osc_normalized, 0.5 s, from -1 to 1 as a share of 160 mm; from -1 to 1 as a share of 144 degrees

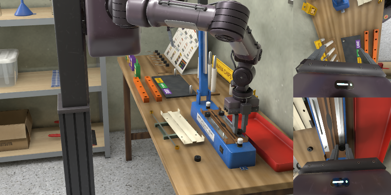R 460 -220 86, 1 0 -100, 100 0 1, 21. L 411 304 281, 19 -11 -98, -94 27 -22, 110. Base. Camera -105 -1372 726, 18 91 -38, 98 -20 -1

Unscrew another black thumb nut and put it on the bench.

[-0.001, 0.000, 0.011, 0.000, 0.000, 0.135, 1.00, -0.001, 0.002, 0.000, 0.000, 0.000, 0.000, -1.00, 0.000, 0.000, 0.000]
